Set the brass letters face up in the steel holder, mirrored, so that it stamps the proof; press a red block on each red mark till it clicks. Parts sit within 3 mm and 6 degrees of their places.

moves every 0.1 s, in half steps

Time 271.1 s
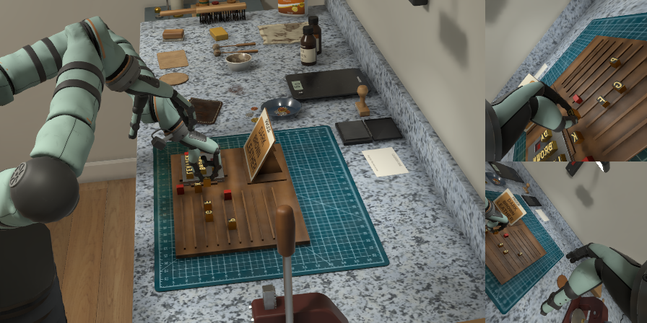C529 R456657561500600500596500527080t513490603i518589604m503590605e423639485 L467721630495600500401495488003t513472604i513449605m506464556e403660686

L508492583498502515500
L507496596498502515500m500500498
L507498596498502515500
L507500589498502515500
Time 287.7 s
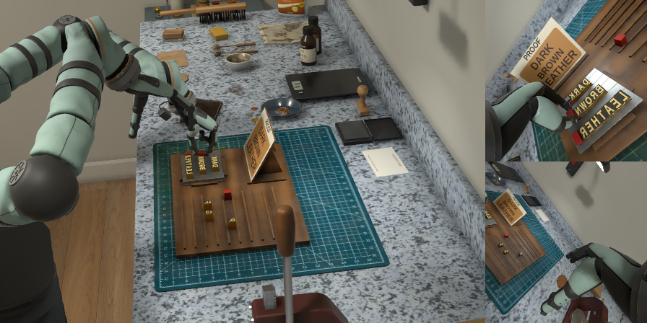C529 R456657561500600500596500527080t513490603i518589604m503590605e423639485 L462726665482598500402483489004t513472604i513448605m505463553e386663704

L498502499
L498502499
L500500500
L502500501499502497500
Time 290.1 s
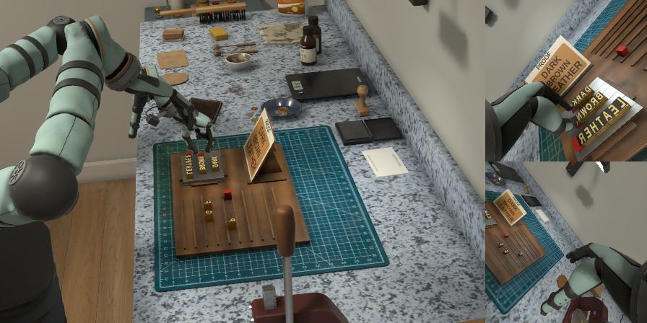C529 R455657561500600500596500527080t513490603i518589604m503590605e423639485 L463723662503600502401504489008t513476604i513446605m505463556e382665708

L526490434i500499500m500500503e557496461
L533496422499500502500i500499500m500501503
L535496419499500502500m500501504
L533496418497500501500
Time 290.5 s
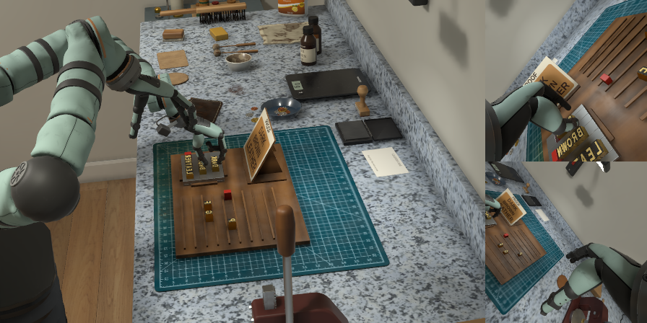C529 R456657561500600500596500527080t513490603i518589604m503590605e423639485 L470723645501600501401501490009t513476604i513445605m506464560e394664698

L531496417497500501500
L529498420m500500502
L527502428499502502500m500499501
L521504447m500499501
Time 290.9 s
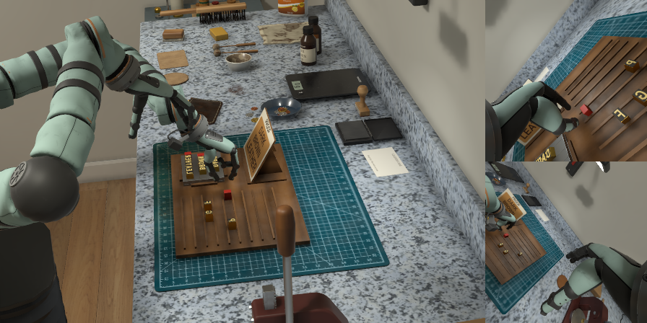C529 R456657561500600500596500527080t513490603i518589604m503590605e423639485 L477723628499600500400499490009t513476604i513444605m506464562e406666685

L512502467
L503500486
L499498497
hold
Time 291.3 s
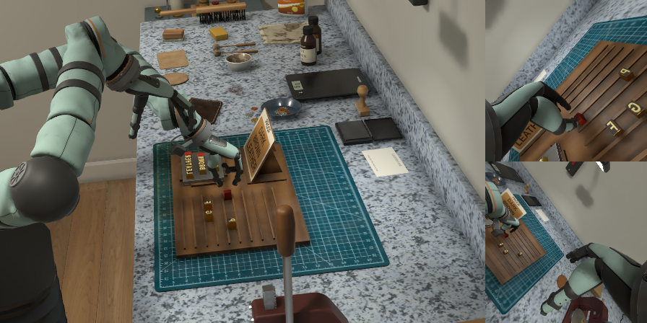C529 R456657561500600500596500527080t513490603i518589604m503590605e423639485 L478724625499600500400500490009t513476604i513444605m506463562e408667681

hold
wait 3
L496496502
hold
hold
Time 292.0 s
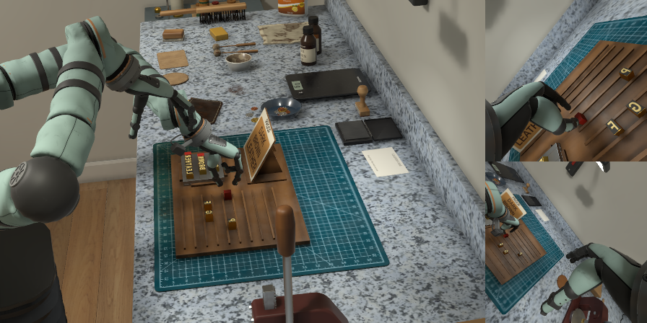C529 R456657561500600500596500527080t513490603i518589604m503590605e423639485 L478724625500600500400500491009t513476604i513444605m506463562e408667681

L497498501
hold
L497506501500498500500t500503500i500498500
L496522500500494500500
L496528500500494500500
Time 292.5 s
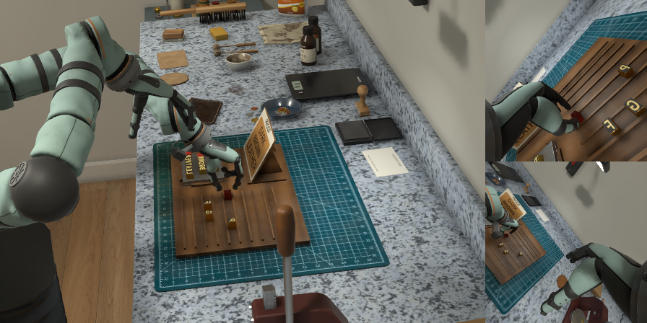C529 R456657561500600500596500527080t513490603i518589604m503590605e423639485 L478727625499600500401499488012t513478604i513443605m506463562e408668680

L497518501
L497508501
hold
Lt500500501
hold
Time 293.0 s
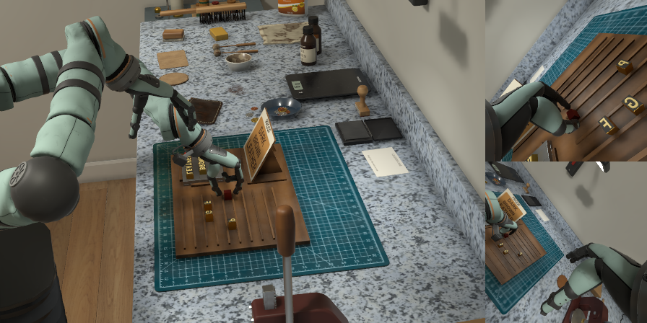C529 R456657561500600500596500527080t513490603i518589604m503590605e423639485 L478729625499600500401499487013t512479604i513443605m506463562e409670680

hold
Lt500495500i499504500
Lt500494500
Li500504500
Lt500495500i501505500
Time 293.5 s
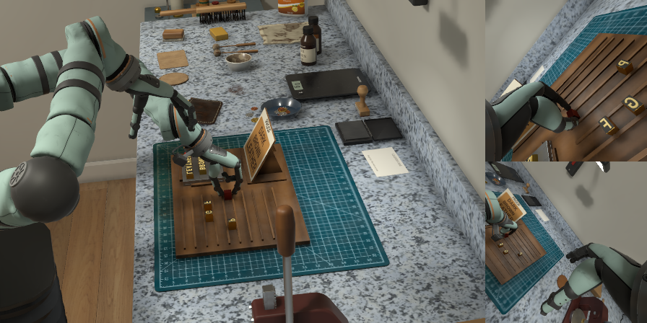C529 R456657561500600500596500527080t513490603i518589604m503590605e423639485 L478729625499600500401499487007t513474605i513446605m506463562e409670680

Lt500495500i500505500
Lt500499500i500502500
Lt501494498i501505498
L497498501t501489496i502510496m500500497
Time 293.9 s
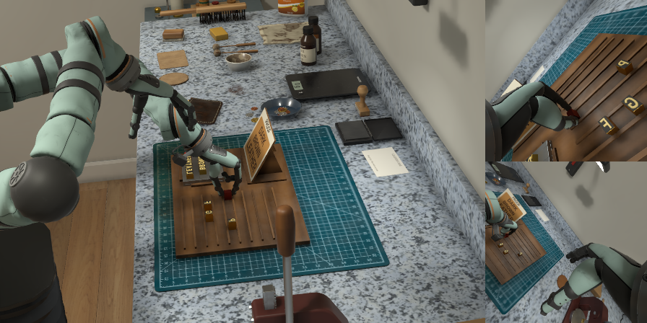C529 R456657561500600500596500527080t513490603i518589604m503590605e423639485 L478729625499600500401500487005t512473605i513448606m506463562e409670680

Lt501485494i502513495
Lt501486495
L497488501m500500497
L497474501e497480501
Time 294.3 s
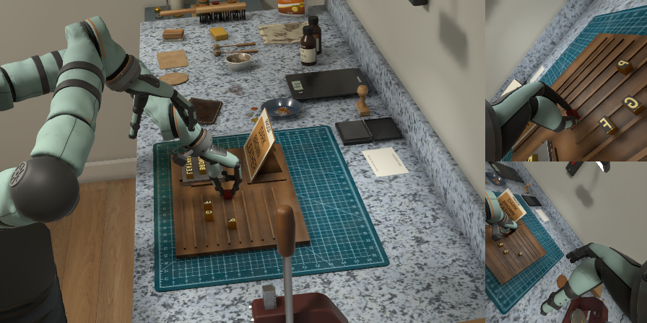C529 R456657561500600500596500527080t513490603i518589604m503590605e423639485 L478729625499600500401500487003t513472604i513449605m506463559e409669680

L496464507m500500497
L494462515499500502500
L490470534499500506500m500500497
L487482559499500511500
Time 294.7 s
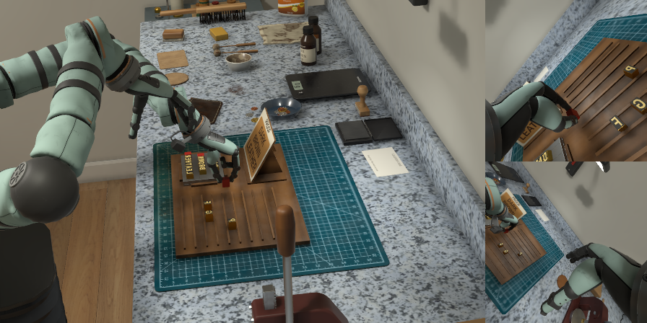C529 R456657561500600500596500527080t513490603i518589604m503590605e423639485 L477722629497600500401497487003t512472604i513449605m506463556e406664683

L484492576498502512500
L481496581498502512500m500499498
L481498581499502513500
L483496578499502513500
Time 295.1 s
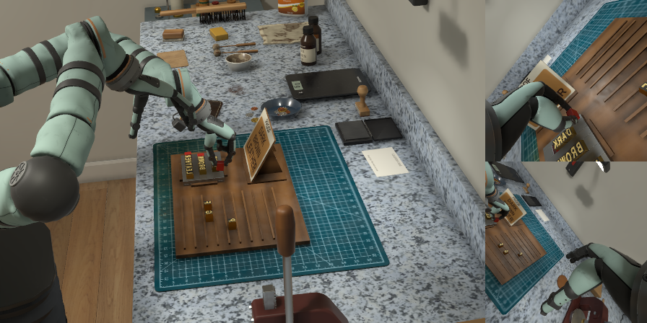C529 R456657561500600500596500527080t513490603i518589604m503590605e423639485 L474722646488599499401488489004t512472604i513449605m506462553e399664693

L482498577498502512500
L481502579499502511500
L485502567500502509500
L489502547
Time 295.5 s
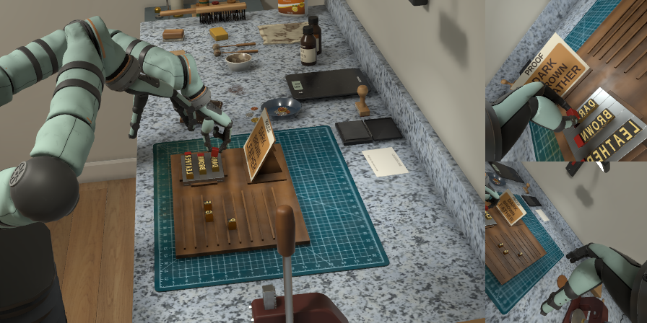C529 R456657561500600500596500527080t513490603i518589604m503590605e423639485 L470722663480598498403480491004t512472604i513449605m506462553e392665700

L492500526
hold
L497496501
hold
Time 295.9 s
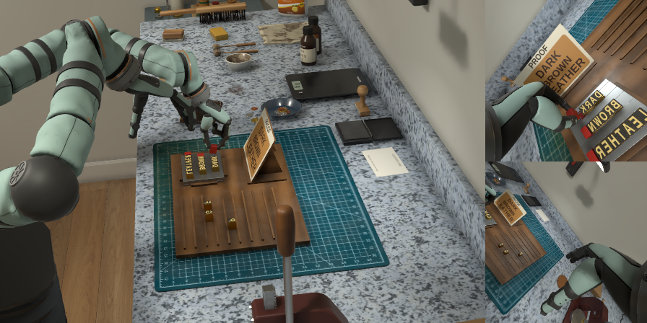C529 R456657561500600500596500527080t513490603i518589604m503590605e423639485 L470722666479598498403479491004t512472604i513449605m506462553e391665701

hold
hold
L497508498505498496500
L496518495508496493500
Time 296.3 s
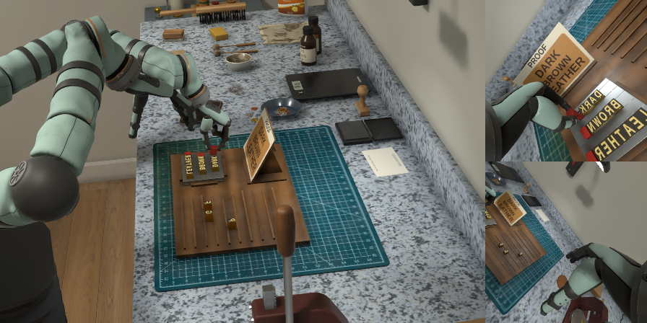C529 R456657561500600500596500527080t513490603i518589604m503590605e423639485 L469724666481598500402481489004t512472604i513449605m506462553e391666701

L497514494
L498506495
L498502496
L497500498
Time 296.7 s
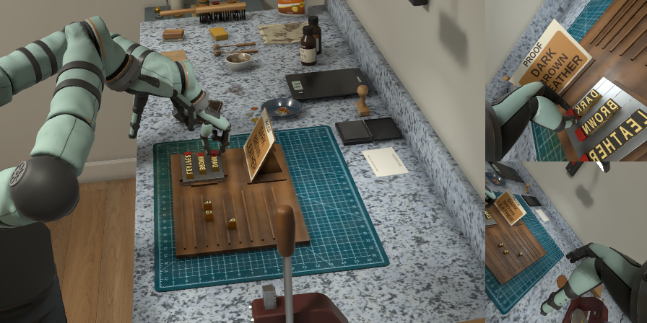C529 R456657561500600500596500527080t513490603i518589604m503590605e423639485 L470726665482598501402482488004t512472604i513449605m506462553e391667701

L497502501
L497502501
L500500500
L503500499499500497500
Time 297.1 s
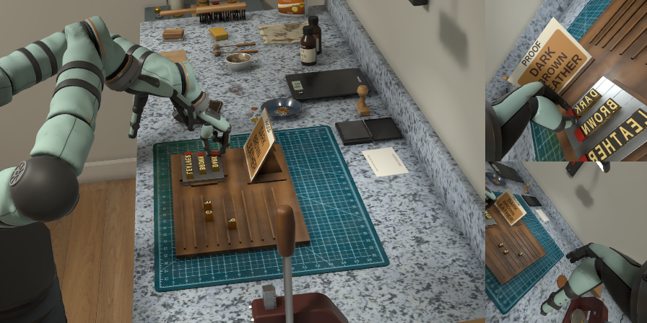C529 R456657561500600500596500527080t513490603i518589604m503590605e423639485 L470727665482598501402483488004t512472604i513449605m506462553e392667701

L500500500501500489500
L493502501502500480500
L490504501501500473500
L491506500502500471500
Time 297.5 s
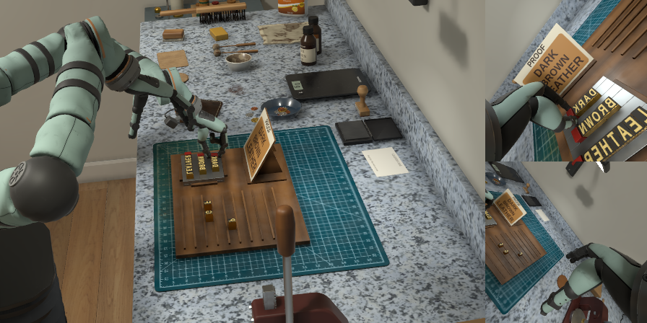C529 R456657561500600500596500527080t513490603i518589604m503590605e423639485 L469728665498600502401498488004t512472604i513449605m506462553e388669704

L492502498501500482500
L496500500
hold
hold
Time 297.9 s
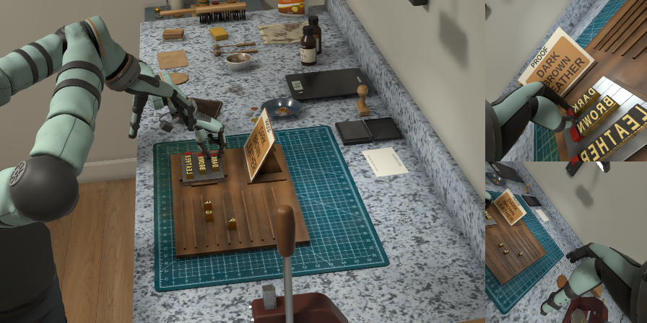C529 R456657561500600500596500527080t513490603i518589604m503590605e423639485 L469728665503600502401504488004t512472604i513449605m506462553e386670706

Lt502490497i502509497
Lt501497499i501503499
Lt500501500i500499500
Lt500501500
Lt500502500i500498500
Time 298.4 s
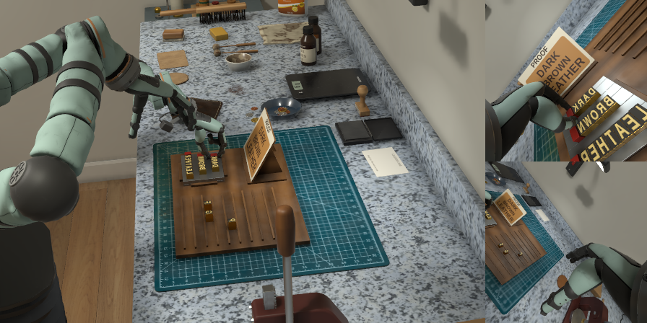C529 R456657561500600500596500527080t513490603i518589604m503590605e423639485 L469728665503600502401504488006t513473604i513447605m506462553e386670706

hold
L498498499t500502500i500499500
L497488501498502503500
L497476501496504507500t500502500i500501500e502478497
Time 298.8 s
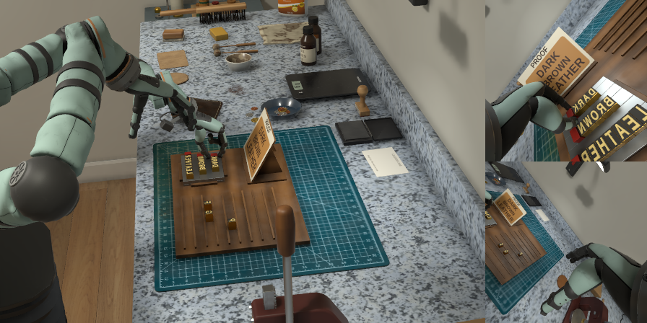C529 R456657561500600500596500527080t513490603i518589604m503590605e423639485 L469728665502600502401502489008t512474604i513446605m506462553e386669706

L498468499t500502500e502478497
L498468499i499500500m500501504e501488498
L498480499i499499500m500502506e501492498
Lm500500505
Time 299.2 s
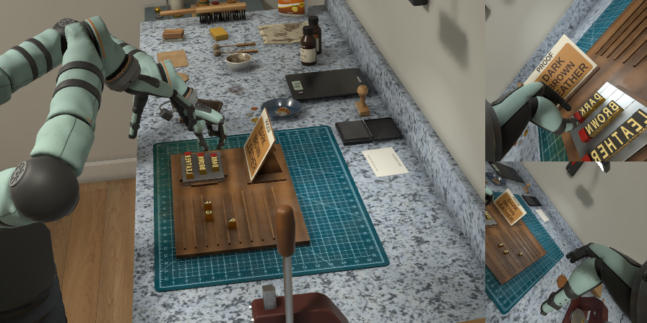C529 R456657561500600500596500527080t513490603i518589604m503590605e423639485 L469722665500600501401500490009t512476604i513446605m506463556e385665705

L497496501i500499500m500500502
Lm500500502
Li500499500
Lt512496500i500490501m499500506
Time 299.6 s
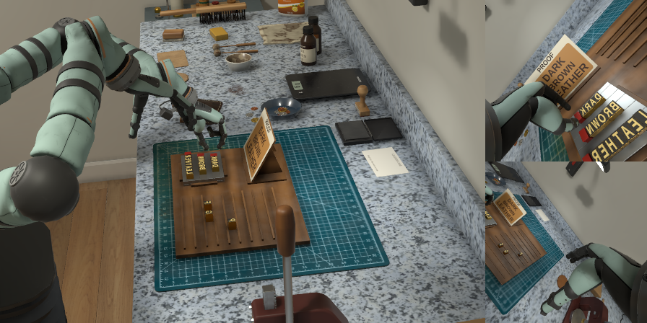C529 R456657561500600500596500527080t513490603i518589604m503590605e423639485 L469722665500600501401500490010t513476604i513444605m506464560e385665705

Lt533481493i500470498m498493527
Lt542465481i506447486m496458545
Lt532453468i508448478m496420530
Lt505450462i507464479m500419504
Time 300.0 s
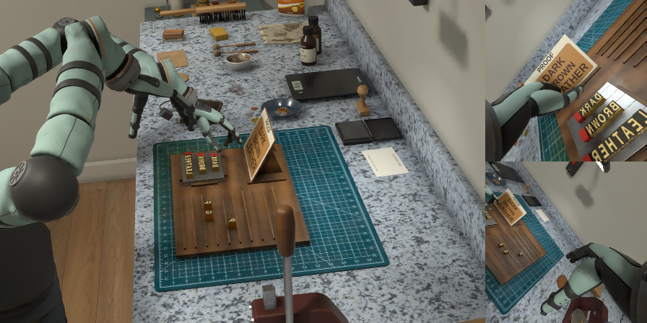C529 R456657561500600500596500527080t513490603i518589604m503590605e423639485 L469722665500600501401500490026t559439582i518390591m501410607e385665705

Lt492466473i506484487
Lt491485489i503496497
Lt497500502i499509509m500498498
Lt497512509i493534522m499529513
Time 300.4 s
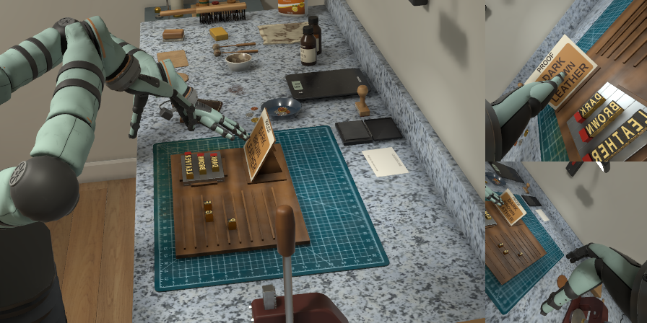C529 R456657561500600500596500527080t513490603i518589604m503590605e423639485 L469722665500600501401500490021t551416565i521386589m503379593e385665705

Lt489523511i492560522m500571503
Lt479534506i495565512m502579475
Lt473536496i499545502m502555458
Lt479527493i501523497
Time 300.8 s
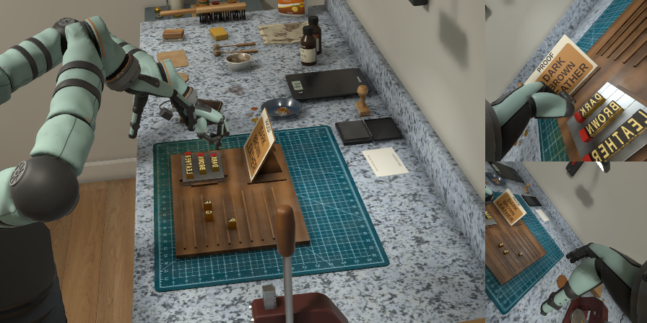C529 R456657561500600500596500527080t513490603i518589604m503590605e423639485 L469722665500600501401500490000t527451571i514452607m505462571e385665705

Lt488515496i500507499
Lt495507499i500503499
L498498499498500499500t498503500i500503499
L493500501494500487500t498502499i501503499
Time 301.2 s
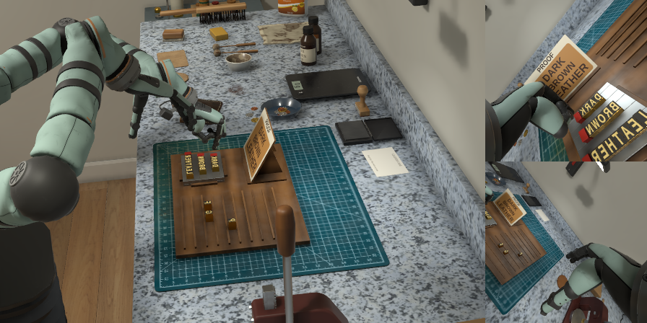C529 R456657561500600500596500527080t513490603i518589604m503590605e423639485 L469722665502600499401501490000t519462569i514457605m505463563e385665705

L486502501489500475500
L483504502486502472500
L486506501486502472500i500502500
L491506500492500482500
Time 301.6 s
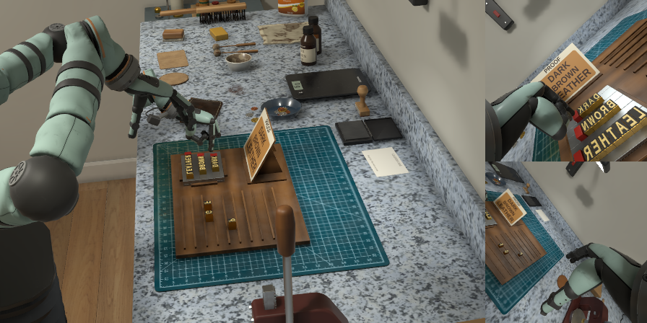C529 R455657561500600500596500527080t513490603i518589604m503590605e423639485 L467724665521597490403520489000t518462568i515459605m505463563e377670711

L496506500i500501500
hold
hold
L498498499
hold
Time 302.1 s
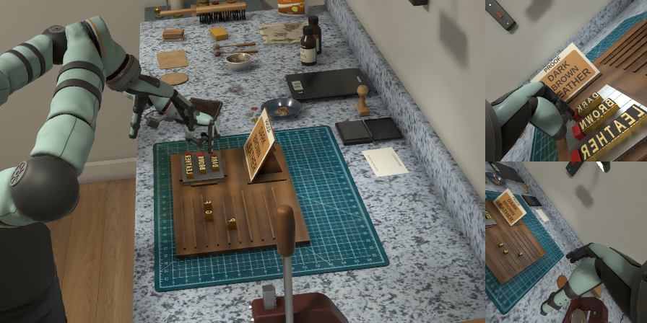C529 R456657561500600500596500527080t513490603i518589604m503590605e423639485 L467725665522597490403521489000t518463568i515460605m505463563e376672712

hold
L502498501500500491500
L506500501503500483500
L504498500503500486500
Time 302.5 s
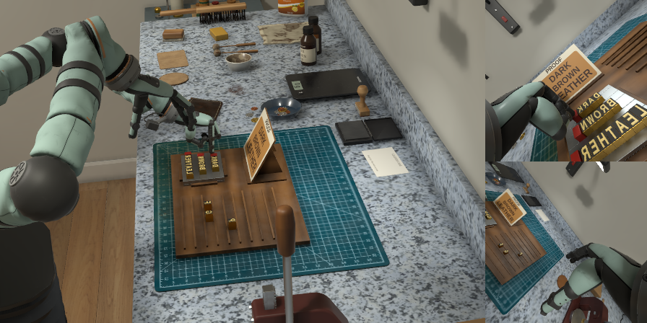C529 R456657561500600500596500527080t513490603i518589604m503590605e423639485 L468725666528596491404527489000t518463568i515460605m505463563e375674712

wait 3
L498498499
hold
L498498499
L498498499
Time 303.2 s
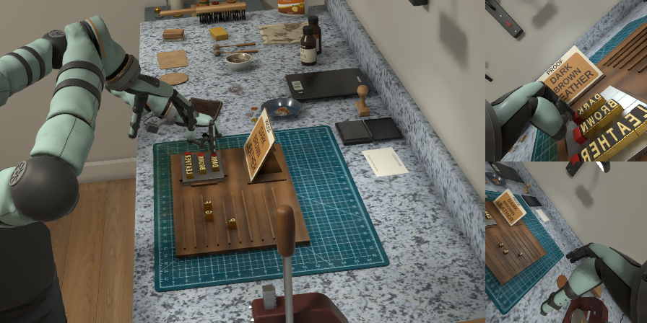C529 R456657561500600500596500527080t513490603i518589604m503590605e423639485 L468725666530595491405530490000t518463568i515460605m505463563e375675712

L498498499
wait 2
L498498499
L496500500
L496502500
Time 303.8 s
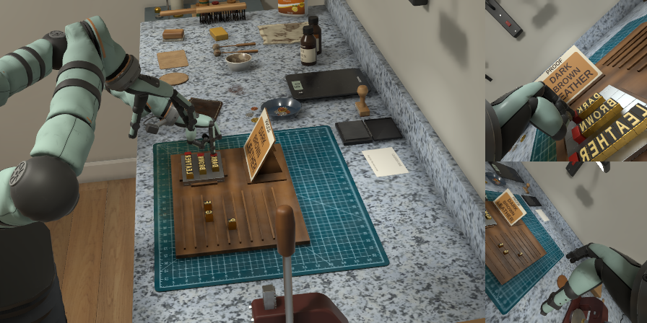C529 R456657561500600500596500527080t513490603i518589604m503590605e423639485 L468726666530595491405530490000t518463568i515460605m505463563e375675712

L498504499
L501506498
L501508498
hold
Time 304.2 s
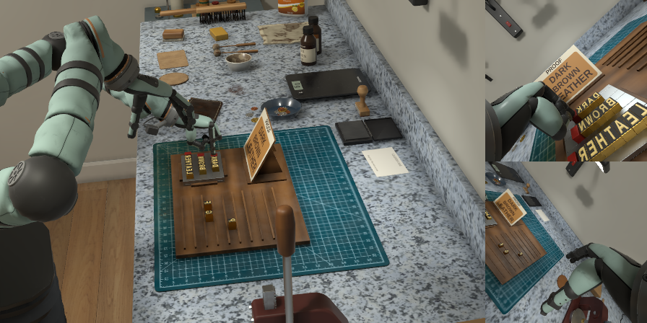C529 R455657561500600500596500527080t513490603i518589604m503590605e423639485 L468726665531595492405530490000t518463568i515460605m505463563e375676712

L500508500
hold
hold
Li499500500
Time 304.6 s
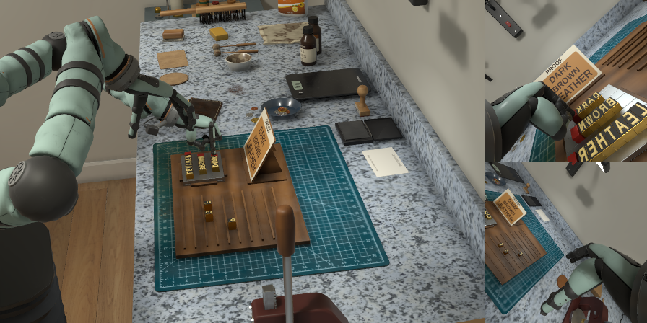C529 R455657561500600500596500527080t513490603i518589604m503590605e424639485 L469726665531595492405530490000t518463568i515460605m505463563e375676712

L498508499
L498512499
L498516499
L498520499
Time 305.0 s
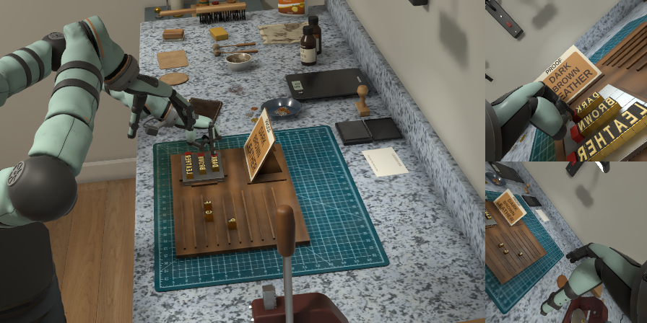C529 R455657561500600500596500527080t513490603i518589604m503590605e424639485 L468726665532595492405531490000t518463568i514459605m505463563e375676712

L500522500
hold
L503522499
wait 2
L500522500i500501499
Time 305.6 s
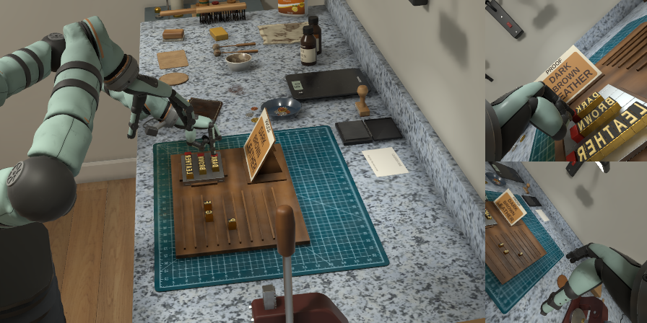C529 R455657561500600500596500527080t513490603i518589604m503590605e424639485 L468726665532594492405531490000t518463568i514459605m505463563e375677712

L498524499
Li500502499
L498524499i500499500
Li500504499
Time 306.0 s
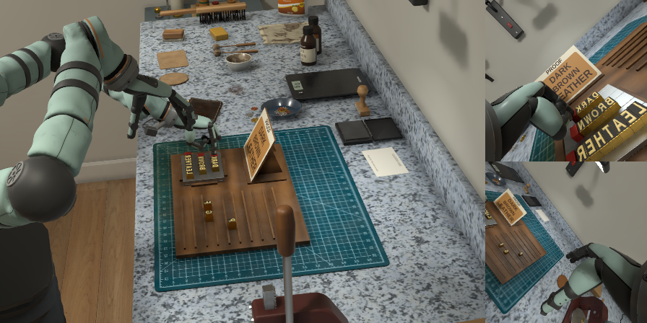C529 R455657561500600500596500527080t513490603i518589604m503590605e424639485 L468726665532594492406531490000t518463568i514457605m505463563e375677712

hold
Li501506498
hold
Li501504499
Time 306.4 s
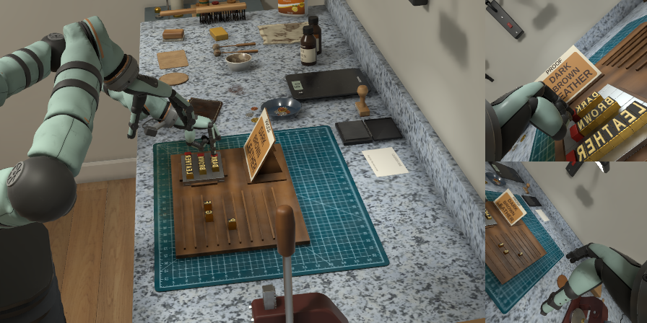C529 R455657561500600500596500527080t513490603i518589604m503590605e424639485 L468726665532594492406531490000t518463568i514457605m505463563e375677712

L500518500i501506498
L503512499
L503504499i501506498
L498498499
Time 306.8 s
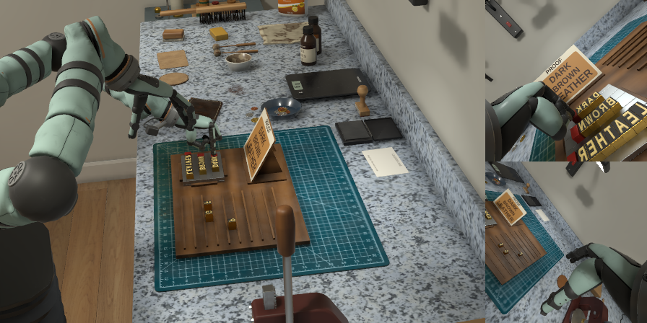C529 R456657561500600500596500527080t513490603i518589604m503590605e424639485 L469726666531595492405530490000t518463568i515461604m505463563e375676712

L497494498
L496488500
L494486499
L492490498i500499500
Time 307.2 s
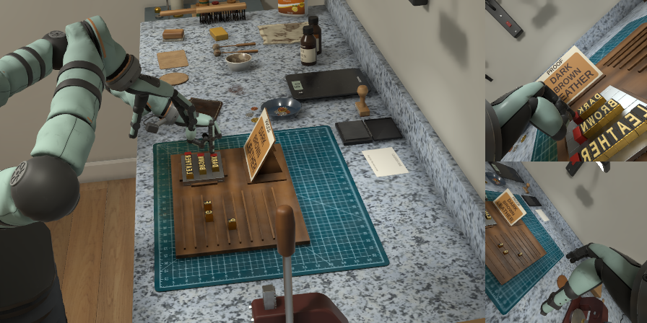C529 R456657561500600500596500527080t513490603i518589604m503590605e423639485 L468725665531595491405530490000t518463568i515463604m505463563e375675712

L494494499
hold
hold
hold
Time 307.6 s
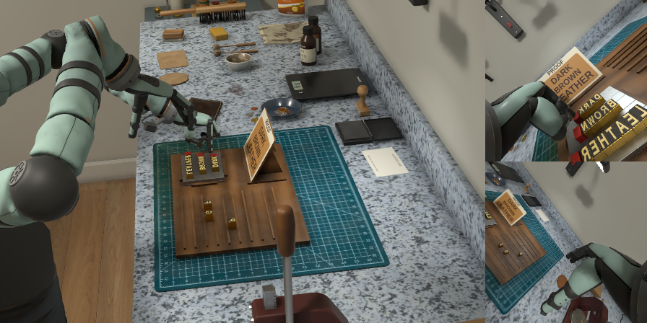C529 R456657561500600500596500527080t513490603i518589604m503590605e423639485 L468724665530595491405530490000t518463568i515463604m505463563e374675712

L486496501
L471494502
L466496504
L466500504
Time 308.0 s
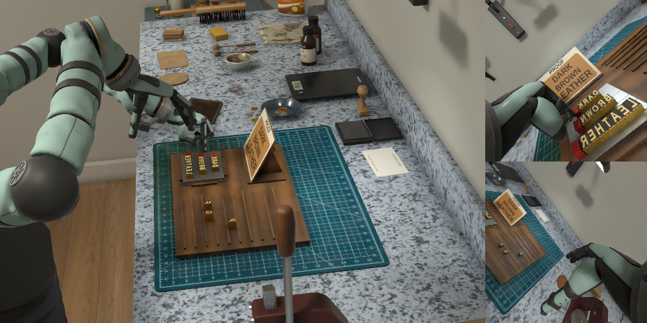C529 R456657561500600500596500527080t513490603i518589604m503590605e423639485 L463724666531595492405530490000t518463568i515463604m505463563e371674714

L477504503
L490506501
L497506498
L499508497
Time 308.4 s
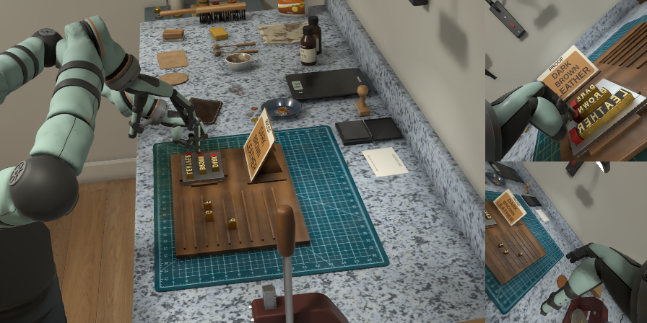C529 R456657561500600500596500527080t513490603i518589604m503590605e423639485 L460726667531595491405530490000t518463568i515463604m505463563e369675715

L500508500
L498508499e505500498
L498508499
L500508500i499498501
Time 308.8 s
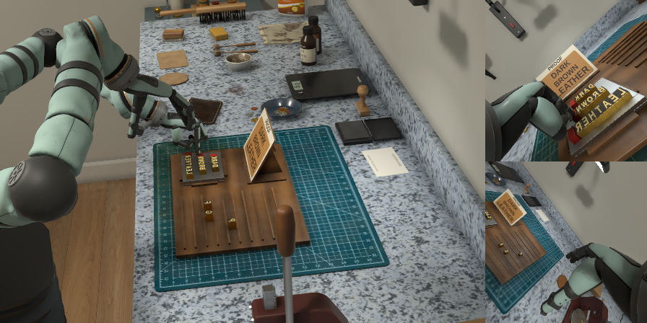C529 R455657561500600500596500527080t513490603i518589604m503590605e424639485 L460726666531595492405530490000t518463568i515462604m505463563e369674715

Li499497501
hold
Li499497501
Li499496501
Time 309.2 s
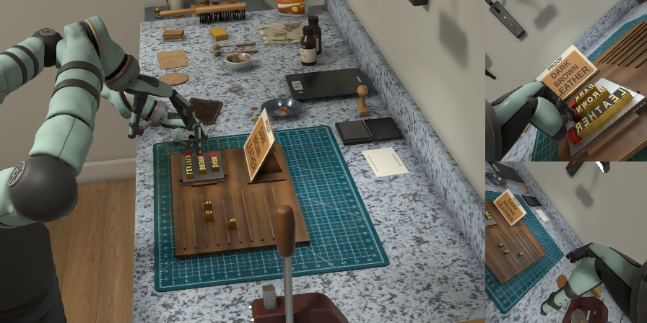C529 R455657561500600500596500527080t513490603i518589604m503590605e424639485 L460726666531595492405530490000t518463568i515462604m505463563e369674715

L500512500
L500518500i499496501
L500520500
L503522499
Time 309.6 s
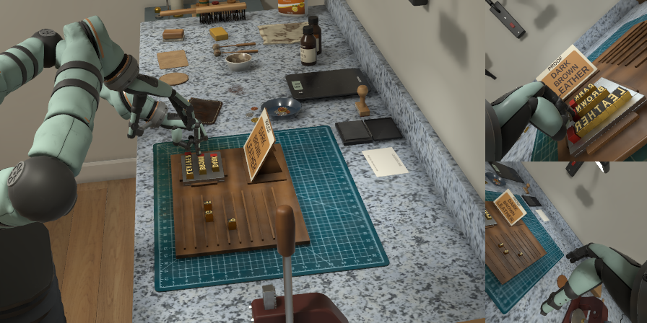C529 R455657561500600500596500527080t513490603i518589604m503590605e424639485 L460727666531595492405531490000t518463568i515461604m505463563e369675715

Li499495502
hold
hold
hold
L502516501i499494502
